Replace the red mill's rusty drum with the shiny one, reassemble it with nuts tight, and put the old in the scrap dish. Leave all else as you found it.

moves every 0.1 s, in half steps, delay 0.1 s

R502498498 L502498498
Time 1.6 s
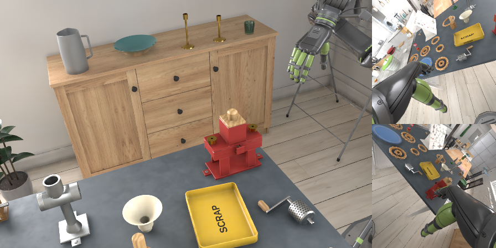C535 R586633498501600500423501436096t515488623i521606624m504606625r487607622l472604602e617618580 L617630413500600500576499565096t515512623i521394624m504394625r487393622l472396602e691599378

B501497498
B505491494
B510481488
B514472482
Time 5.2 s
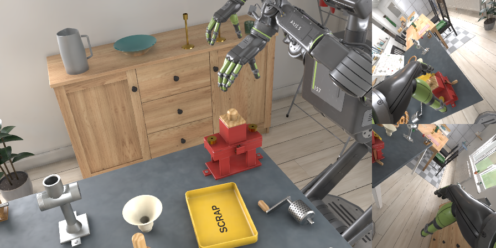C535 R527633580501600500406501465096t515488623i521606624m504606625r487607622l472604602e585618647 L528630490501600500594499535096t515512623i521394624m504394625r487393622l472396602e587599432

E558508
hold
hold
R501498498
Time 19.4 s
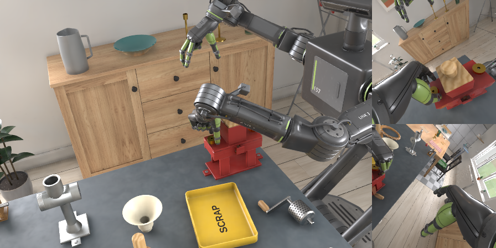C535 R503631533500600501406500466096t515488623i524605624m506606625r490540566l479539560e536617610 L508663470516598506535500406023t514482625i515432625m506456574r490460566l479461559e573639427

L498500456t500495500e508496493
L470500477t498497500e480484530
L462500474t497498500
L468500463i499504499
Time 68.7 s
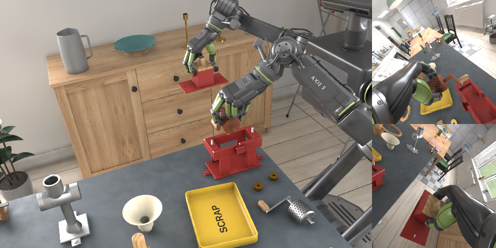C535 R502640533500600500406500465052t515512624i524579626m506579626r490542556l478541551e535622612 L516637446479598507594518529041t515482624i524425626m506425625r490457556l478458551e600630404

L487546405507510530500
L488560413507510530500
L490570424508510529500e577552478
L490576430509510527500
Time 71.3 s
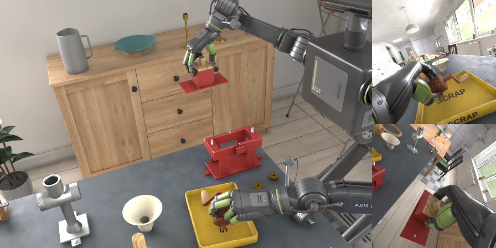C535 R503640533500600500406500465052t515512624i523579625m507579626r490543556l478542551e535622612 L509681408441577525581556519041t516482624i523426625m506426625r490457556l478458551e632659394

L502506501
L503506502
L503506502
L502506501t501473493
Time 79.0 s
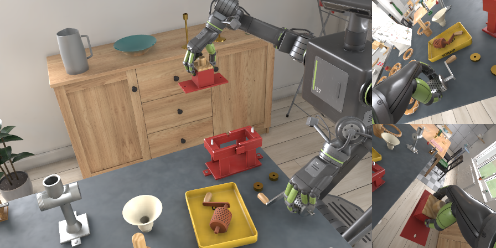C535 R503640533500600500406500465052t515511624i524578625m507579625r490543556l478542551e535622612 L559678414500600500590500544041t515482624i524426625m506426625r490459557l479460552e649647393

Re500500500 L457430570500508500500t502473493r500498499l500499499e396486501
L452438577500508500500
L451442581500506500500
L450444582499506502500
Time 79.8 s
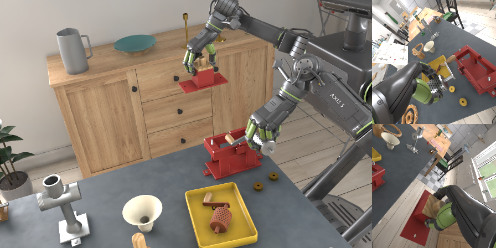C535 R502640533500600500406500465052t515511624i524578625m507579625r490543556l478542551e535622612 L537652446500600500593500536041t516482624i524426625m506426625r490457556l478458551e604636401

L444494590502502501500e425466559
L449508584e436472557
L456520572e447488550
L473534542e468506529
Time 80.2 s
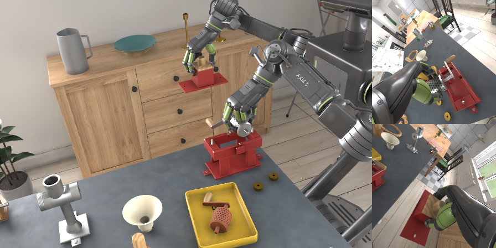C535 R502640533500600500406500465052t515511624i524578625m507579625r490543556l478542551e535622612 L525652465500600500594500535041t516482624i524426625m506426625r490457556l478458551e588628413

L492542514
Rt503531494i499485497m498485496 L503528500
L504506498
hold
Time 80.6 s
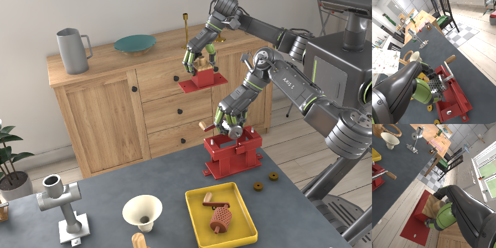C535 R502640533500600500406500465052t515511624i524578625m507579625r490543556l478542551e535622612 L520659471500600500594500535041t516482624i524426625m506426625r490457556l478458551e584630417

hold
hold
hold
L504498495
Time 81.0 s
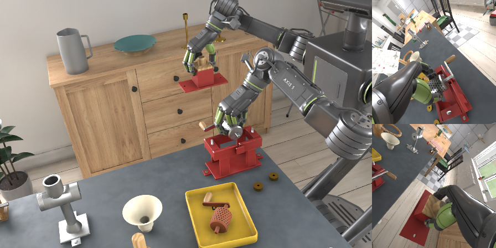C535 R502640533500600500406500465052t516511624i524579625m505578625r490543556l478542551e535622612 L520659471500600500594500535041t516482624i524426625m506426625r490457556l478458551e584630417

L505498494
hold
Rt501531494m500486496
hold
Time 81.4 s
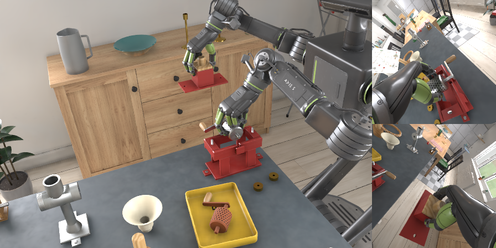C535 R502640533500600500406500465052t516511624i524579625m505578625r490543556l478542551e535622612 L521660471500600500594500535041t516482624i524426625m506426625r490457556l478458551e584630416

hold
L504498498
L505502496500502500500
L505504496500504500500
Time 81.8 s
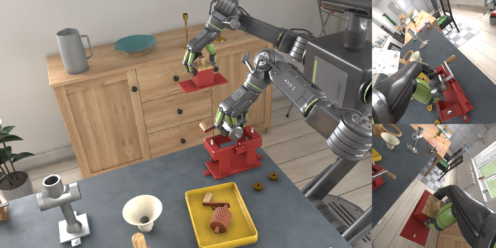C535 R502640533500600500406500465052t515511624i524579625m506579625r490543556l478542551e535622612 L521660471500600500594500535041t516482624i524426625m506426625r490457556l478458551e584630416

L504506498
L503506500
L503508500
L503508500
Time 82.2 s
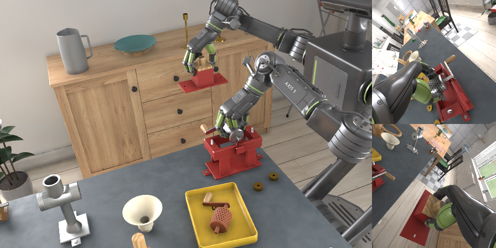C535 R502640533500600500406500465052t515511624i524579625m506579625r490543556l478542551e535622612 L521662470500600500594500534041t516482624i524426625m506426625r490457556l478458551e585632415

L503508500
L503508500
L503508500
L503508500
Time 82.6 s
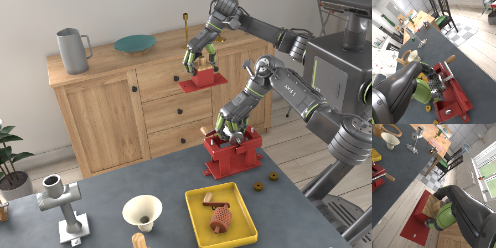C535 R502640533500600500406500465052t515511624i524579625m506579625r490543556l478542551e535622612 L521664470500600500594500534041t516482624i524426625m506426625r490457556l478458551e585633415

L503506500
L503506500
L503508500
L503508500
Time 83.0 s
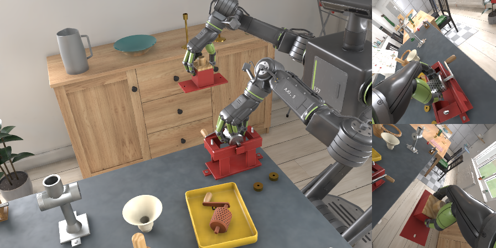C535 R502640533500600500406500465052t515511624i524579625m506579625r490543556l478542551e535622612 L521666470500600500594500534041t516482624i524426625m506426625r490457556l478458551e585634415

L503506500t500473493
L503506500
L504504498
L504504498
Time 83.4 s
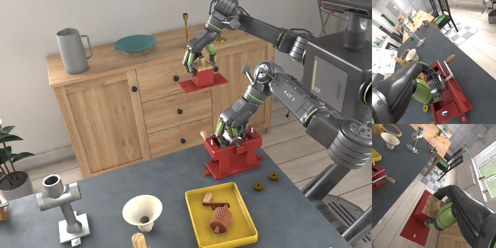C535 R502640533500600500406500465052t515511624i524579625m506579625r490543556l478542551e535622612 L521669470500600500594500534041t515482624i524426625m506426625r490457556l478458551e585636414

Rt500531494 L503504500
L503506500
L503508500
L503496500500500500500
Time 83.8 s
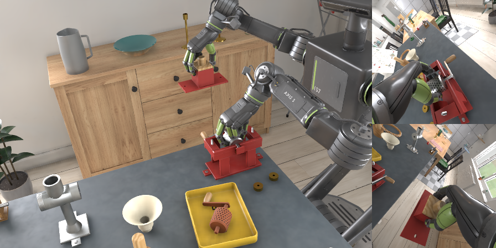C535 R503640533500600500406500465052t514512624i524578625m506579625r490543556l478542551e535622612 L521669470499600500594501534041t515482624i524426625m506426625r490457556l478458551e585636414

hold
L503498500
hold
Rt503531494
hold
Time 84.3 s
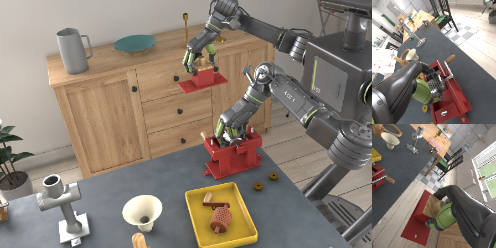C535 R502640533500600500406500465052t513512624i524578625m506579625r490543556l478542551e535622612 L521669470500600500594501534041t515482624i524426625m506426625r490457556l478458551e585636414

Lt501481496i499510498m500510497
Lt500494499i500503499m500503499
Lt500501500i500499500m500499500
Lt500503500i500497500m500497500
Lt500505500i500495500m500495500
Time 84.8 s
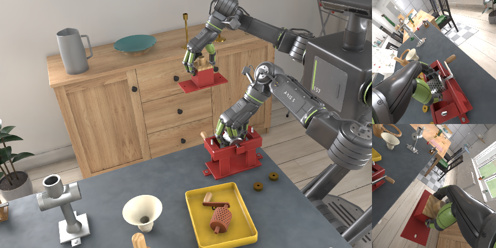C535 R502640533500600500406500465052t514512624i524578625m506579625r490543556l478542551e535622612 L521669470500600500594500534045t515484624i524424625m506424625r490457556l478458551e585636414

Lt500507500i500492500m500492500r500501502l500501501
Lt500504500i500495500m500495500r500502506l501502505
Li500498500r500502504l500502504
Lr500502506l501502504
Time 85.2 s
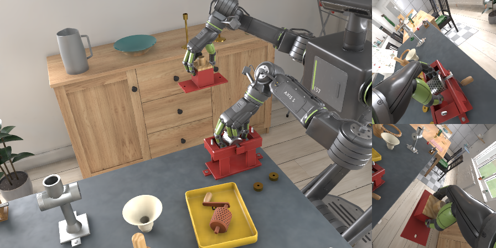C535 R502640533500600500406500465052t514512624i524578625m506579625r490543556l478542551e535622612 L521669470500600500594501534057t515490624i524417625m506417625r490458559l478460554e585636414

Rt504531494 Lt500499500r500501505l501502503
hold
Ll500500502
L503492500r500500501
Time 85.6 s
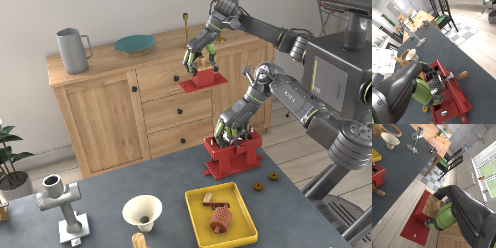C535 R502640533500600500406500465052t515511624i524578625m506579625r490543556l478542551e535622612 L521669470500600500594501534057t515489624i524417625m506417625r490460565l479462558e585636414

L503472500r500500501
L504448498l500499501
L507424490500502500500
R506496492 L512418481498506499500
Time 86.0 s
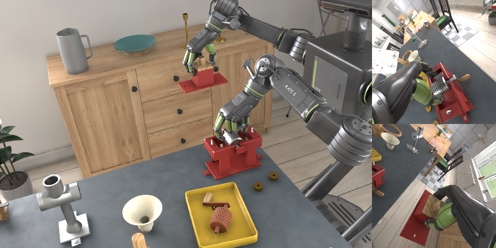C535 R502640533500600500406500465052t515511624i524578625m506579625r490543556l478542551e535622612 L521661470500600500594500534056t515489624i524418625m506417625r490460566l478461559e585633415

R514496465 L515442471500518500500
R521496436 L517472465500530500500
R528496411 L519490455500536500500
R533494400 L520498450500538500500
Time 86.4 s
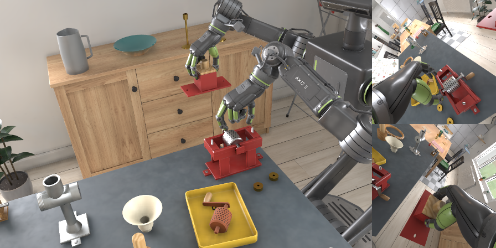C535 R505640524500600500406500465052t515511624i524578625m506579625r490543556l478542551e533620606 L524651464500600500598500518056t515489624i524418625m506417625r490460566l478461559e590630411

R535494398e485470411 L523504453500536500500
R533496400e492470408 L524506458500536500500
R534496403 L526510462500536500500
R534496403 L528514463500536500500
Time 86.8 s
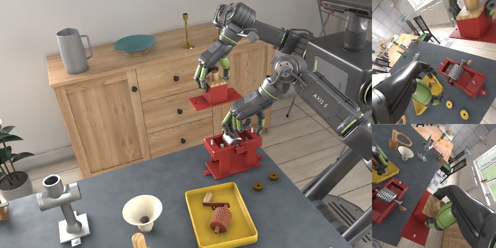C535 R512640501500600501406501465052t515511624i524578625m506579625r490543556l478542551e529614586 L528652453500600500599500490056t515489624i524418625m506417625r490460566l478461559e601635403

R532496401 L529518465500538500500e552522474
R531500403 L531522469500538500500
R529512412 L533528473500536500500
R526526427e513502430 L534530475498536499500
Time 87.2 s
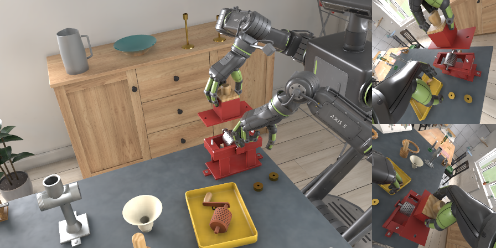C535 R519640479500600501406501465052t515511624i524578625m506579625r490543556l478542551e530611564 L535657445500600501593500462056t515489624i524418625m506417625r490460566l478461559e612641397

R514538458 L534530478497536500500
R505538486 L532528481499534502500
R502522501t501531494 L525522487500528500500
R501504506500500500500 L520516490500520500500
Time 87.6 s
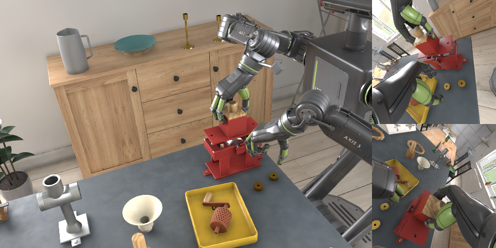C535 R522649470500600501406501465052t515511624i524579625m506579625r490543556l478542551e531613554 L542664440500600500580500440056t515489624i524418625m506417625r490460566l478461559e621646394

R502496504 L512508494498510499500
hold
hold
L502498504500500500500
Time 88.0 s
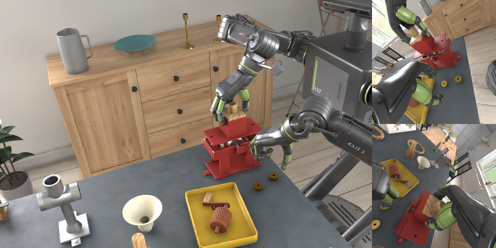C535 R522649470500600501406501465052t515511624i524578625m506579625r490543556l478542551e531614554 L544666438500600500575500434056t515489624i524418625m506417625r490460566l478461559e623647394

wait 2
R501496506 L501496506
hold
R501496506 L501498506
hold
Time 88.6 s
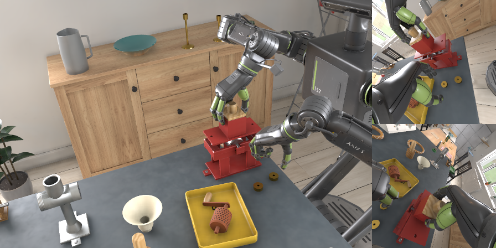C535 R522649471500600501406501465052t515511624i524578625m506579625r490543556l478542551e531614554 L544666439500600500575500434056t515489624i524418625m506417625r490460566l478461559e623647394

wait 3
R503496502
R503498502
R503502502
R502504504
R502504504
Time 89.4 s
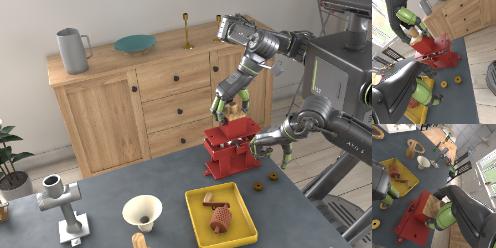C535 R522650471500600501406501465052t515511624i524578625m506579625r490543556l478542551e531614554 L544666439500600500575500434056t515489624i524418625m506417625r490460566l478461559e623647394

R500506503
R500506503
R500506503
R503506502
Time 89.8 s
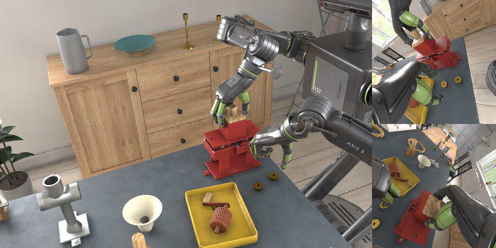C535 R522652471500600501406501465052t515511624i524578625m506579625r490543556l478542551e530615555 L544666439500600500575500434056t515489624i524418625m506417625r490460566l478461559e623647394

R503506502
R500506503
R500506503
R502506504
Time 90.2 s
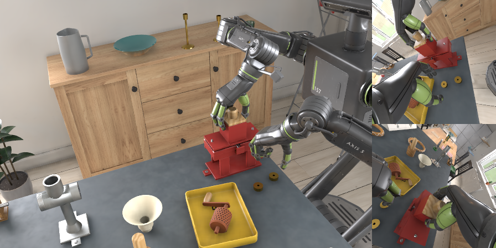C535 R522654471500600501406501465052t515511624i524578625m506579625r490543556l478542551e530616555 L544666439500600500575500434056t515489624i524418625m506417625r490460566l478461559e623647394

R502506504
R500506503
R500508503
R500496503
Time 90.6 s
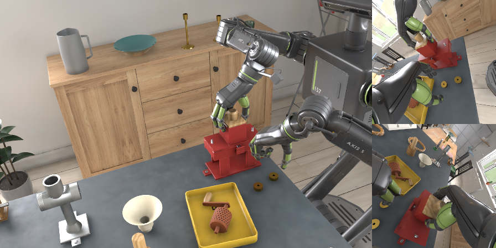C535 R522655471500600500406500465052t514511624i524578625m506579625r490543556l478542551e530617555 L544666439500600500575500434056t515489624i524418625m506417625r490460566l478461559e623647394

hold
hold
hold
hold
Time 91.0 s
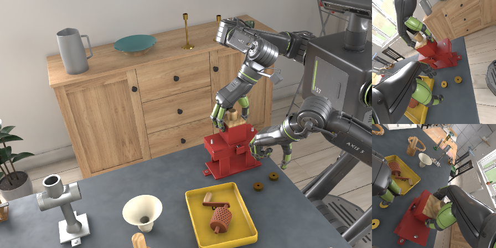C535 R522655471501600501406501465052t514511624i524578625m506579625r490543556l478542551e530617555 L544666439500600500575500434056t515489624i524418625m506417625r490460566l478461559e623647394

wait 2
Lt500501500i499498500m500502499
Lt500507501i498492501m499516493
Lt500516500i495483500m499530477
Lt500520499i494481499m500534462
Lt500516498i494486497m501523462
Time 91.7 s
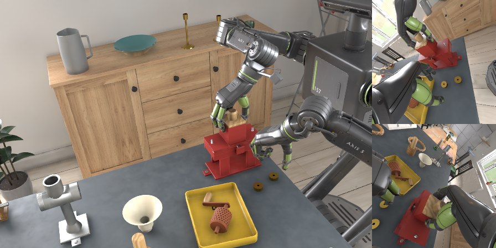C535 R522655471501600501406501465052t514511624i524578625m506579625r490543556l478542551e530617555 L544666439500600500575500434059t515496625i522409626m505434617r490460566l478461559e623647394

Lt500509498i496493498m501509476
Lm501503490
Lm500500494
R502500504t503528495i498486498m500487497 Lt500496501i500503501
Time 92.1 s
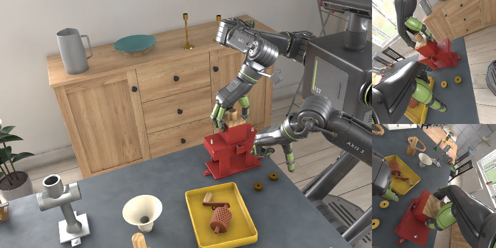C535 R522655471501600501406501465052t514511624i524578625m506579625r490543556l478542551e530617555 L544666439500600500575500434071t515512623i515394624m506457579r490460566l478461559e623647394

R502498504t501513499i499494499m500494499 Lt500483502i500512502
Rt500499500i500501500m500501500 Lt500484501m500500499
Rt500497500i501502500m500502500 Lt500487500i500514500
Rt500496500i500504500m500504500 Lt500491500i500511500
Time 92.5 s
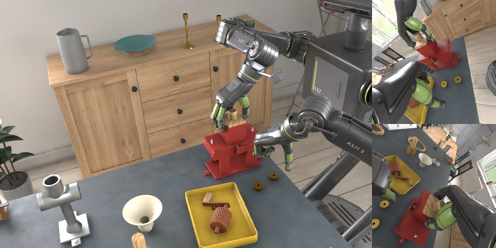C535 R522655471500600501406501465053t515511624i523579625m506579625r490543556l478542551e530617555 L544666439500600500575500434058t515502625i515402626m506456575r490460566l478461559e623647394

Rt500491500i500511500m500511500r500498502l500499501 Lt500486500i500511500
Rt500493500r500499504l501497503 Lt500486500i500512500
Rt500496500i500506500m500506500r501497505l501498506 Li500512500
Rt501500500r500499506l501499503 Lt500498500i500504500
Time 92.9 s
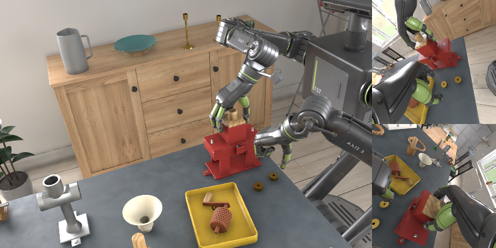C535 R522655471500600501406501465072t515503625i524589625m506589625r490541558l478541552e530617555 L544666439500600500575500434032t515484625i515419626m506457575r490460566l478461559e623647394

Rt500501500l500500502 Lt500503500i500501500
Rt500501500r500501503l500500502 Lt500498499i500505499
Rr500500502 Lt501487497i501516497m500500497r500500498l501500498
Rr500500502 Lt500499500i500501500m500500499r500500501l501500500
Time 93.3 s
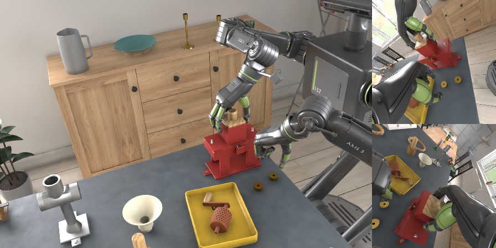C535 R522655471500600501406501465073t515503624i524591625m506591625r490540564l478540556e530617555 L544666439500600500575500434026t515482624i515425625m506457575r490460566l478461559e623647394

Rl500500502 Lt500501501i500497501m500500501r500500501
Rr500500501 Li499493501m500500502r500500501
Li499498500l500500501
Rl501500501
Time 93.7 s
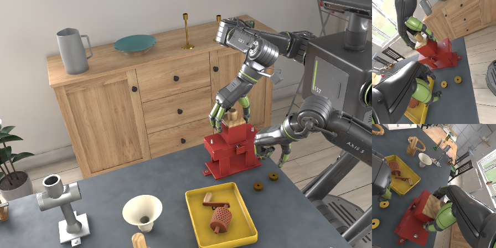C535 R522655471500600501406501465073t515503624i524591625m506591625r490540566l478540559e530617555 L544666439500600500575500434022t515479624i515427625m506457574r490460566l479461559e623647394

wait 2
R502482501
R502460504
R498440516
R492430534
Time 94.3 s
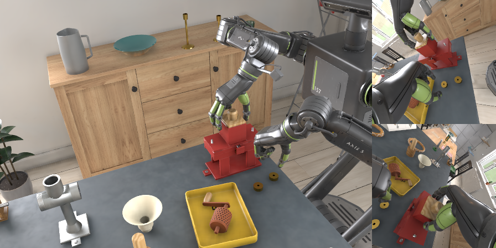C535 R522651471500600501406501465073t515503624i524591625m506591625r490540566l479540559e530615555 L544666439500600500575500434022t515479625i515427625m506457574r490460566l479461560e623647394

R484444561 L496500505501506498500
R477472586 L492506507502514497500
R472490597e488504589 L487512508505522494500
R471498598e493508592 L484516508504528491500
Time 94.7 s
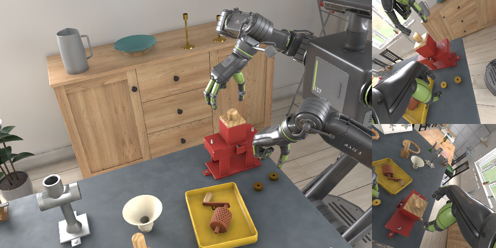C535 R518640483500600501406500465073t515503624i524591625m506591625r490540566l479540559e530612565 L543667439501600501572500431022t515479625i515427625m506457574r490460566l479461560e621648394

R472496597 L484516508504530491500
R473496598 L485516506506530492500
R473496598 L485518506506530492500
R472496597500498500500 L487520508506530492500
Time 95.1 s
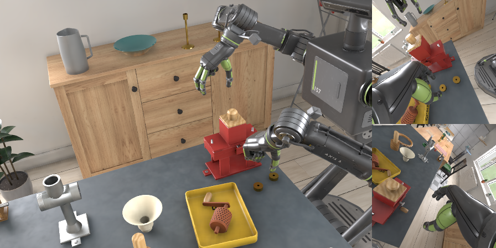C535 R512640504500600500406500465073t515503624i524590625m506591625r490540566l479540559e529615586 L540671441508600505555499416022t515479625i515427625m506457574r490460566l479461560e612650397

R473496595 L487524508504526491500
R474496593e522520580 L488532506503520492500
R479498580e524516568 L492540504502512497500
R484496561 L496542502
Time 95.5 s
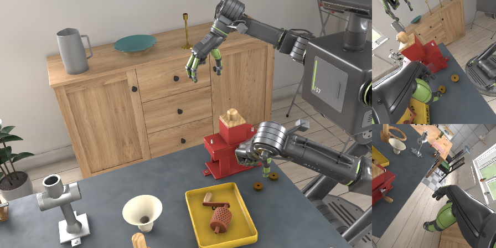C535 R505640525500600500407500464073t515503624i524590625m506591625r490540566l479540559e532621605 L537677442516599506537500407022t515479625i515427625m506457574r490460566l479461560e604653401

R491498536 L500530500
R498498513
hold
hold
